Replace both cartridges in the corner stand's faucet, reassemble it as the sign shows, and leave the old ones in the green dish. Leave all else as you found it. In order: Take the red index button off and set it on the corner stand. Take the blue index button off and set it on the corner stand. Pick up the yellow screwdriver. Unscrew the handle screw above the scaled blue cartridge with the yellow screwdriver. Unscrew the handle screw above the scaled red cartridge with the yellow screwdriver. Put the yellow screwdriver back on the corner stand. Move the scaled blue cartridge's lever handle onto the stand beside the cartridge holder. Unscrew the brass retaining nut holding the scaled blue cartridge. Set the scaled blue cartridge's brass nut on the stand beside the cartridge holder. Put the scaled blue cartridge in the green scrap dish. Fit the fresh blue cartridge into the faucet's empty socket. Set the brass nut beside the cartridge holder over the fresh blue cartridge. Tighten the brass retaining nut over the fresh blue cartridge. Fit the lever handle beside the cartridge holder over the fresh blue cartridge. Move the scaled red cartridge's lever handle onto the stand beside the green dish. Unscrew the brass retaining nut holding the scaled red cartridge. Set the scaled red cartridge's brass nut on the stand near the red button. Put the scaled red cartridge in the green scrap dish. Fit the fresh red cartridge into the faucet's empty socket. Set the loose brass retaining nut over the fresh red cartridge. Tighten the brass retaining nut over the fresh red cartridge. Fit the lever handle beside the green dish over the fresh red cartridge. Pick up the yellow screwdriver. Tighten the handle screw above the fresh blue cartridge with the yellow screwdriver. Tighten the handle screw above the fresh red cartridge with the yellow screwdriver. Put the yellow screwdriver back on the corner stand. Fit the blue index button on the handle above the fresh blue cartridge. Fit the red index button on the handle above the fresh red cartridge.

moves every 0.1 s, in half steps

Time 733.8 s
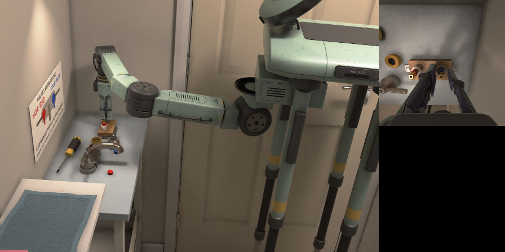C529 R432722665500600499502501600026e473665584

R500500500
R500498500501500502474
hold
hold
hold
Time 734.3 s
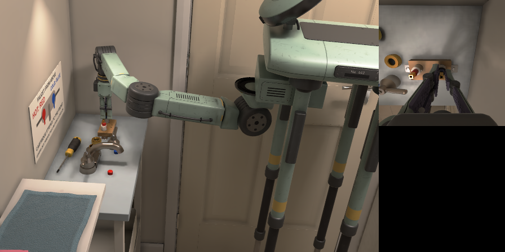C529 R432722665500600500502500600012e473665584

hold
hold
hold
hold
hold
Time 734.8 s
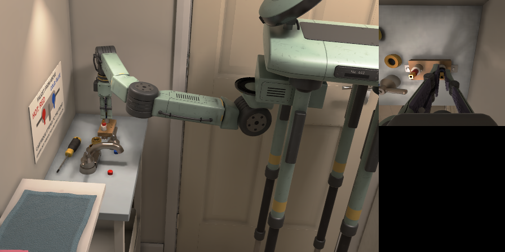C529 R432722665500600500502500600011e473665584

hold
R500482500
R500458500
R502428499
R499412490
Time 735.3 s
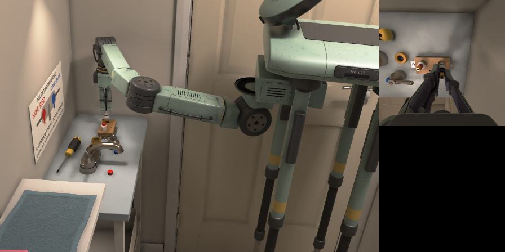C529 R432711664499600500502500600011e473660584

R495432451
R490466406
R490490380500500497500
R490498372
R491500376
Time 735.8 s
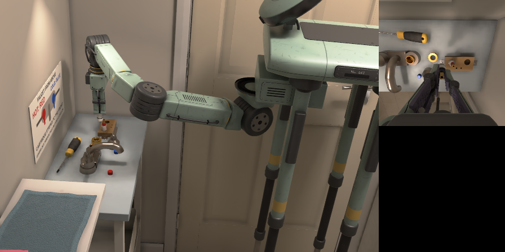C529 R429704637500600500502500600011e479656565

R489502376
R489510386
R491522400
R496534443
R499538480
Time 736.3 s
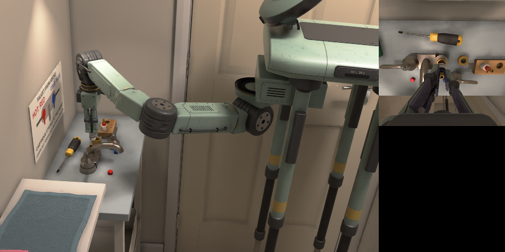C529 R427709612500600500502500600011e487660546

R499530498
R500520500
hold
hold
hold
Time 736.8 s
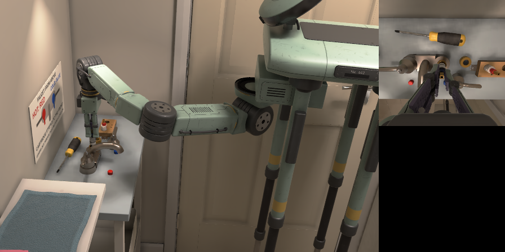C529 R427713612500600500502500600011e487662545

R500502500
R503506500
R503510500
R502510499
R502512499
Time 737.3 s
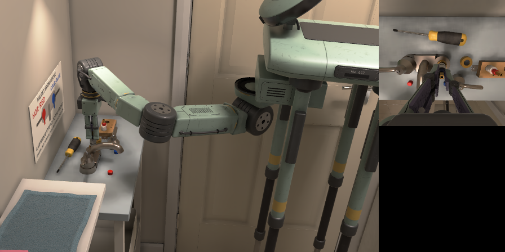C529 R428715612500600500502500600011e487663545

R500512500
R500512500
R500512500
R500510500
R500514500
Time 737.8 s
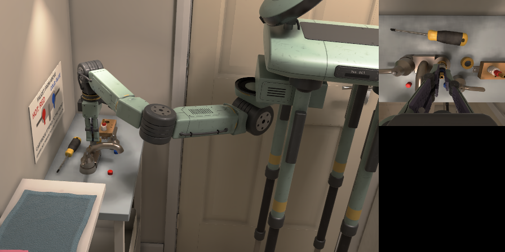C529 R428717612500600500502500600011e487664545

R500518500
R500520500
R500520500
R500524500
R500526500
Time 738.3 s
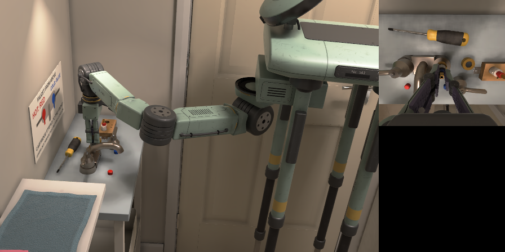C529 R428719612500600500502500600011e487665544

R500526500
R500526500
R500528500
R500528500
R500528500
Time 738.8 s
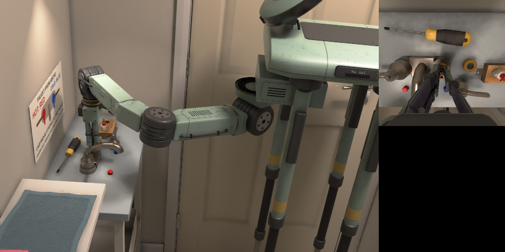C529 R428722612500600500502500600011e487666544

R500528500
R500528500
R502532499
R502536499
R504534499
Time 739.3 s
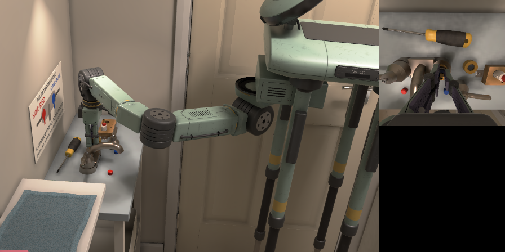C529 R427723612499600500501500600010e487667544

hold
R497504500500500500500
hold
hold
hold
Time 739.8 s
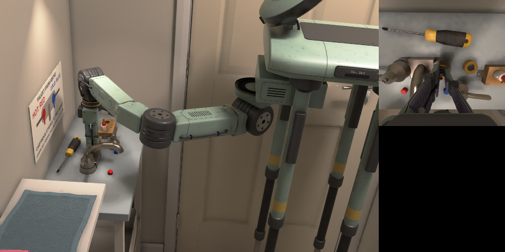C529 R427723612499600501501499600010e487667544

hold
hold
R500500500500500500500
hold
hold
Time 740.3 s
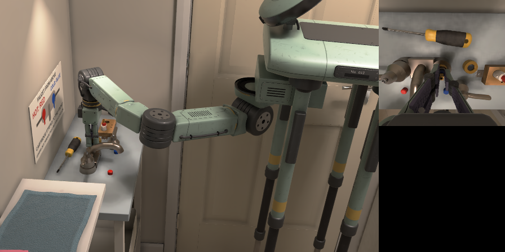C529 R427723612499600501501499600010e487667544

hold
R500500500500500500516
hold
hold
hold
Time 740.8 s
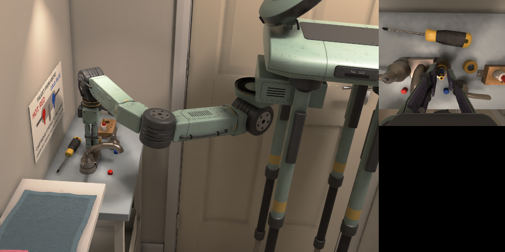C529 R427723612499600501501499600026e487667544

hold
hold
hold
hold
R500462500
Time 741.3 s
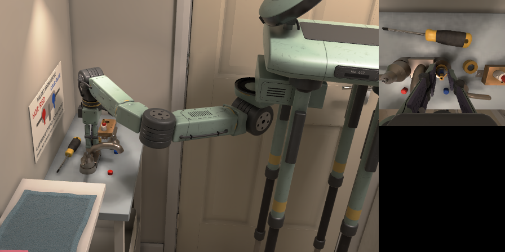C529 R427722612499600501501500600026e487667544

R498424501500496500522
R499424511500474500500
R498448520500448500500
R498470523500422500500
R498488523502402499500
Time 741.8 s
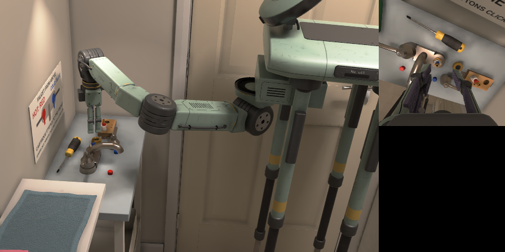C529 R427707616499600500457499590048e487657548

R498496525502392499500
R498500528500390500500
R499500530500390500500
R499500530503390500500
R498500528503392500500
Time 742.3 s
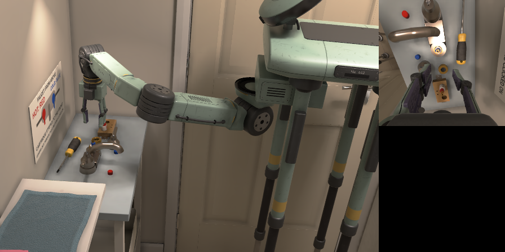C529 R427707624499600500400499508048e485652554

R498502528500392500500
R498504525500392500500
R498508523503396500500
R498520520503420500500
R500532518500448500500
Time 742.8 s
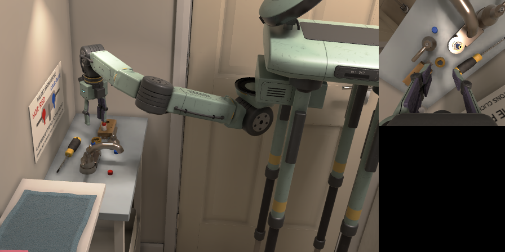C529 R426710631499600500431500428048e483648560

R500540513500474500500
R500540506
R500530500
R500518500500500500500
hold
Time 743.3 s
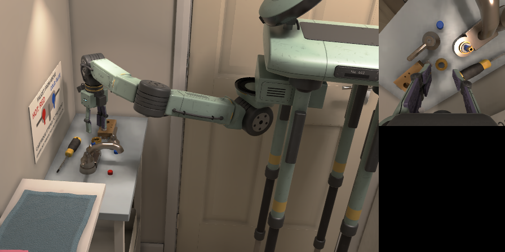C529 R426718632499600500436500423048e482652560

R500502500
hold
hold
R500534500
R501566502
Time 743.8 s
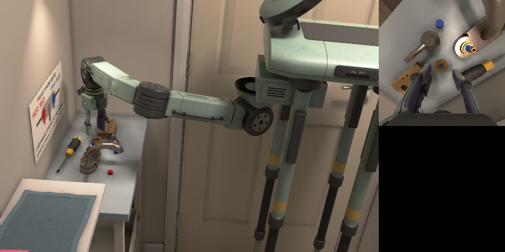C529 R426723632499600500436500423048e482653560

R500562503
R500538500
R500520500
R500514500
hold
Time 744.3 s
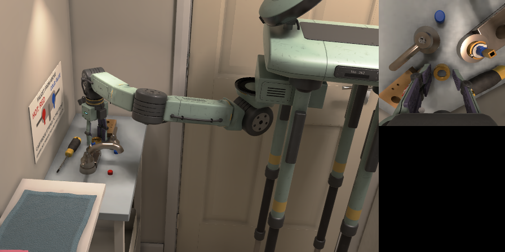C529 R426731632499600500436500423048e480658560

hold
R499504498500500500482
hold
hold
hold
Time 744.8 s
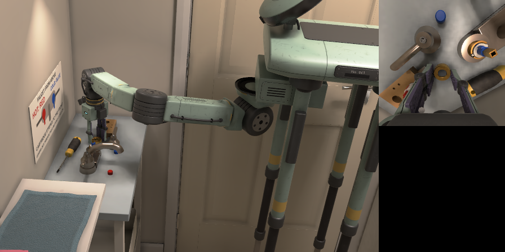C529 R426731633500600501436500423036e480658560

hold
hold
R502502499
hold
hold
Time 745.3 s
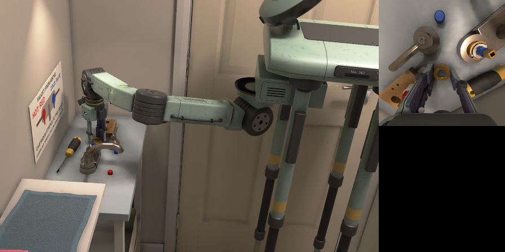C529 R426731632499600501436500423035e480658560

hold
R500464500
R500426497498498501500
R500414494500488500500
R502428490500474500500
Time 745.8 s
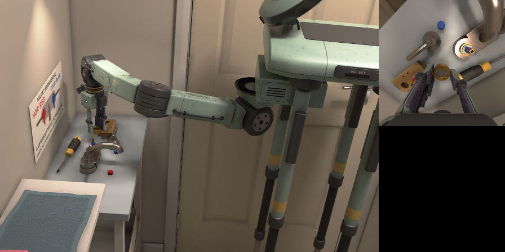C529 R426717631499600501441500419035e482652560

R500460484500444500500
R500484479502414499500e510490487
R501496473502400499500e507504481
R502502472500398500500e510496484
R501502473500398500500e509500482
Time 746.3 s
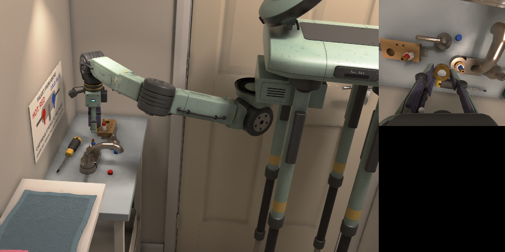C529 R427714625499600500522500402035e485648556

R501500473502400499500e509506479
R501500473502400499500e511496482
R501500470500396500500e510500481
R502498472500400500500e509508479
R502500472502398499500
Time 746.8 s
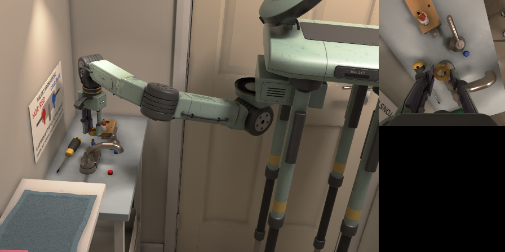C529 R427714617499600500592501462035e488649551

R501502473502398499500
R500506479500406500500
R500516484500438500500
R499522490500474500500
R500520494500492500500
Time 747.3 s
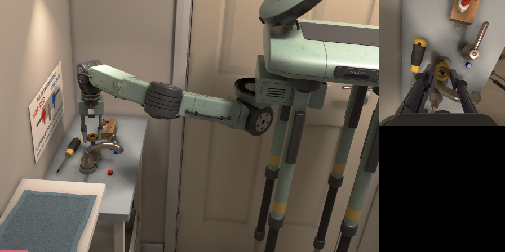C529 R427717612499600500598501519035e490646548

R502514499
R500506500
hold
R500500500
hold
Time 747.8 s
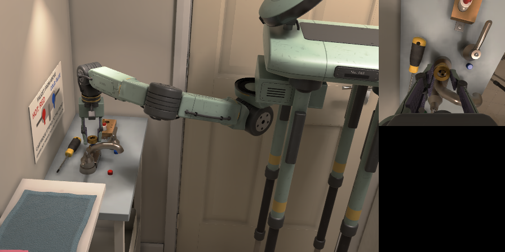C529 R427719612499600500598501519035e490647548

hold
hold
R502500499
R502504496
R500508494
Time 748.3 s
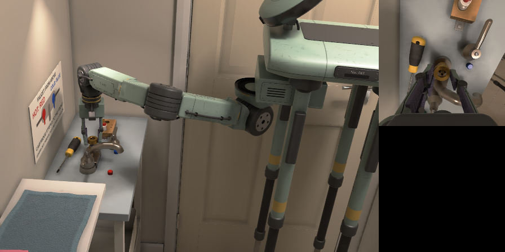C529 R427719612499600500598501519035e490647548

R502510496
R502510499
R500510500
R500510500
R500510500
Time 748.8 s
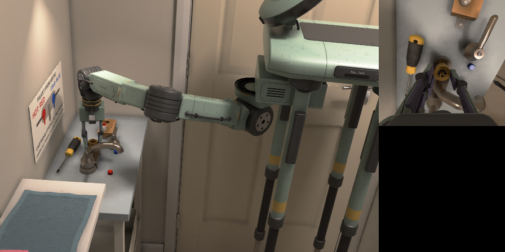C529 R427722611499600500598501519035e490648547

R500510500
R500510500
R500512500
R500512500
R500500500
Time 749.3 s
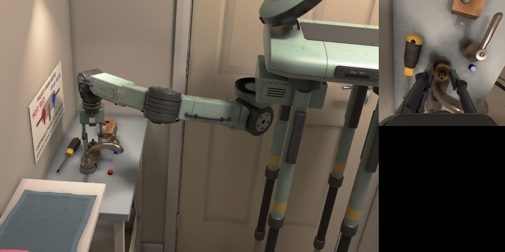C529 R427724611499600500598501519035e490649547

hold
hold
hold
hold
hold
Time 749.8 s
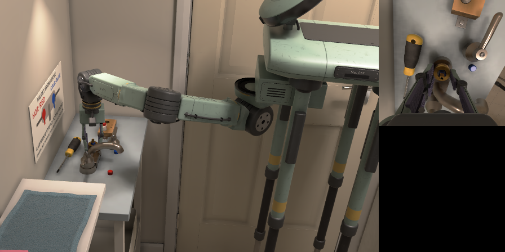C529 R427724611499600500598501519035e490649547

R498500501500508500500
R498502504500546500500
R497502505500588500500
R498504507500608500500
R498504507500610500500
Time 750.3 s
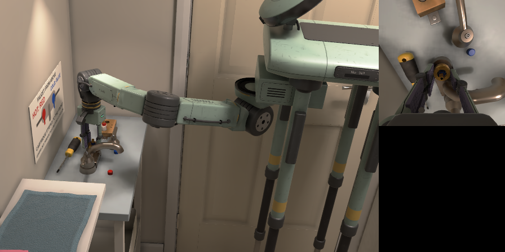C529 R427724611499600500590500457035e489652547

R500504506500612500500
R501504504500614500500
R501504504502614499500
R503504503502614499500
R503504503500610500500
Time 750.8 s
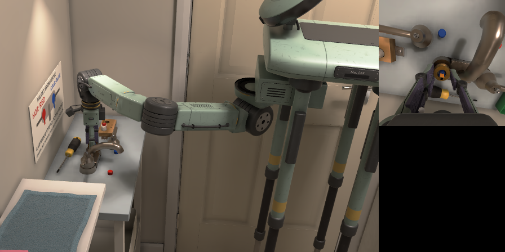C529 R426724612499600500507500400035e488658545

R504504502499610498500
R504504502499610498500
R504504499499612498500
R504504499497612500500
R503504497497610500500
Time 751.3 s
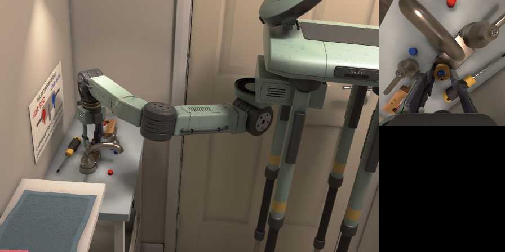C529 R427724613499600501418499443035e488662545

R502502496497612500500
R502502496497612500500
R499502496497612500500
R498502494497606500500
R498502494498588501500
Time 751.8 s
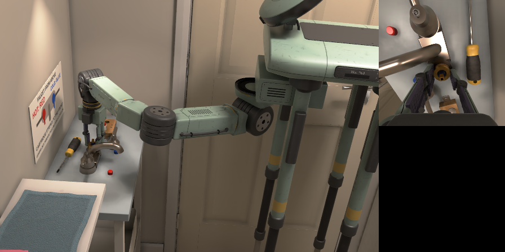C529 R428725613500600501408499540035e487665544

R496502495498564501510
R495500494498534501507
hold
hold
R501498502500494500500
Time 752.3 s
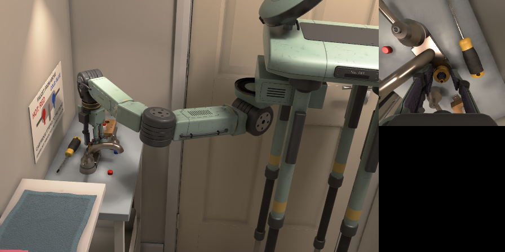C529 R427724612499600500418499558042e487666544

R501498502500454500500e498502501
R500500500500412500500
R498502501500396500500
R500500500500390500500
R500498500502388499500
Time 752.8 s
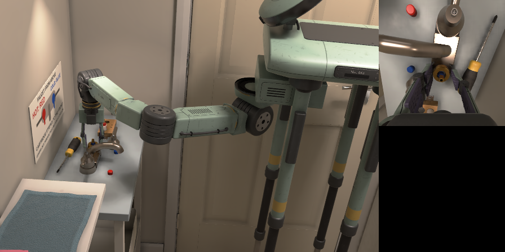C529 R427724612499600500403499476042e487664545

R500500500502390499500
R500500500500392500500
R500500500500392500500
R500500500500388500500
R500500500500392500500
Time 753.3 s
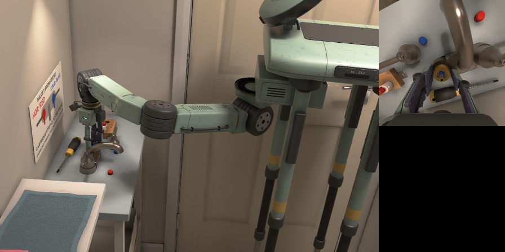C529 R427724612500600500471500404042e488660545

R500500500500390500500
R500500500501390502500
R500500500501390502500
R502500499502388499500
R500500500502390499500
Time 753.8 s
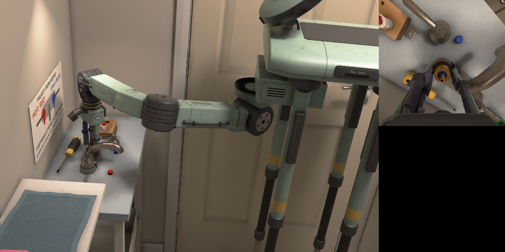C529 R427725612500600500569501427042e489655546

R499500498500392500500
R500498500500390500500e501484507
R500498500500394500500
R500500500500414500500
R500500500500436500489
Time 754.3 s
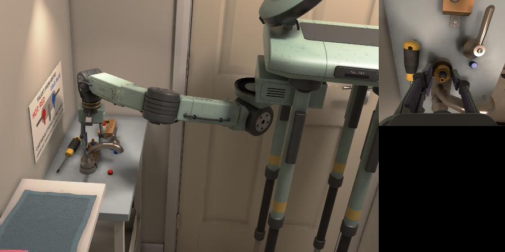C529 R427724612499600500599501510042e489650548

R500500500500466500500
hold
hold
R497500500501500502500
hold
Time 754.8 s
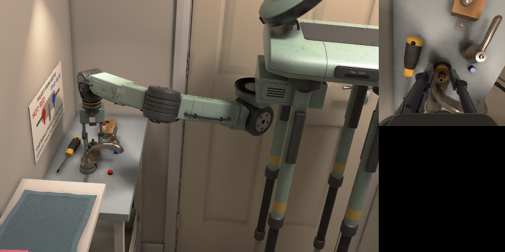C529 R427724612500600500598500520035e489649548

hold
hold
R497500500500548500500
R497500500500594500500
R497500500500608500500
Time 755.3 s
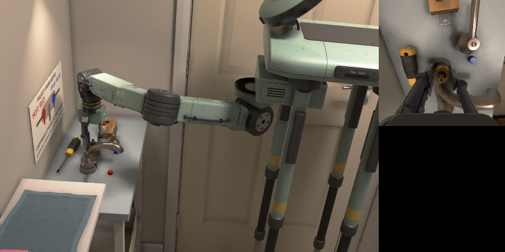C529 R427724612500600500597500476035e489651547

R497500500500612500500
R497500500501612502500
R497500500501610502500
R497500503500612500500
R497500503498614501500
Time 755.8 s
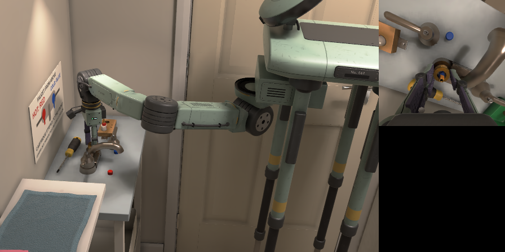C529 R427724612500600500529500404035e488656546

R498500501501612502500
R498500501501614502500
R498500501500614500500
R498500501500612500500
R498500501500610500500
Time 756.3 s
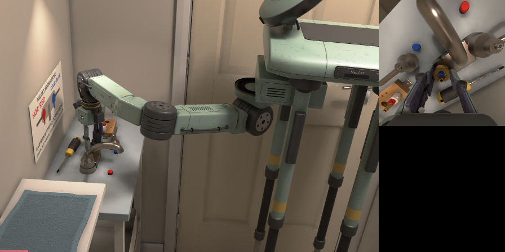C529 R427724612500600500431500428035e488661545

R498500501500610500500
R498500501500610500500
R498500501501610502500
R498500501501610502500
R498500501500604500500
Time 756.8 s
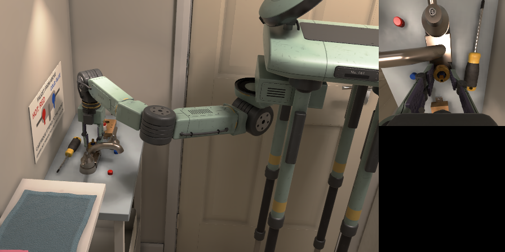C529 R427724612500600500403500523035e487664544

R498500501498588501500
R500500500498562501510
R499500498500534500507
hold
R500500500
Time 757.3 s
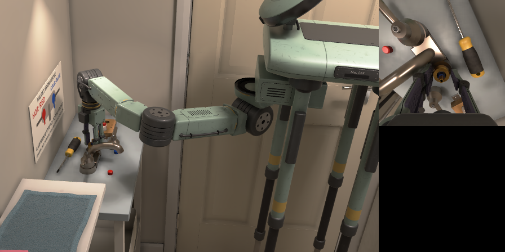C529 R427724612500600500419500558042e487666544

R500500500500500500500
hold
R500502500500492500500
R500502500500454500500
R500500500500412500500e502498499
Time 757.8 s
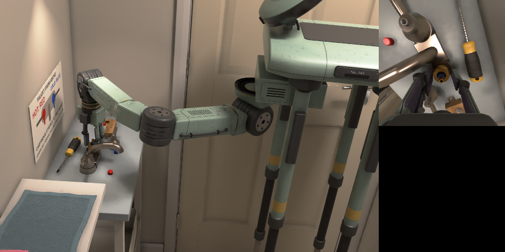C529 R427725612500600500407500538042e487665544

R500498500501392502500
R500500500501390502500
R500500500500390500500
R501500502502390499500
R500500500502390499500
